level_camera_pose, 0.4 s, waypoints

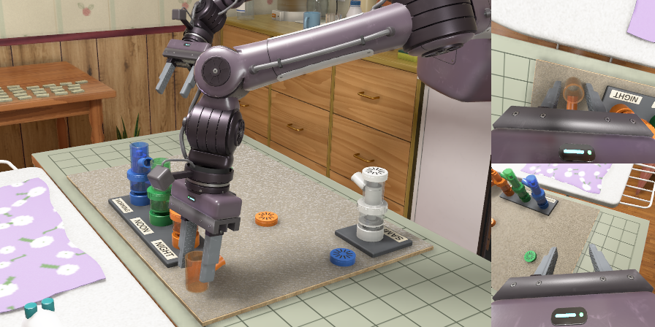R -161 347 1412, -36 71 -61, -86 0 51, 58. L -69 468 827, -13 98 -11, -63 0 77, 44. Base. Camera 1371, 0 35 94, 100 -1 0
R460587603464571439414500551058 L483617457487598489437500577044 B500500500

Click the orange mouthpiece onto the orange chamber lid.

L483616457487598489437500577023
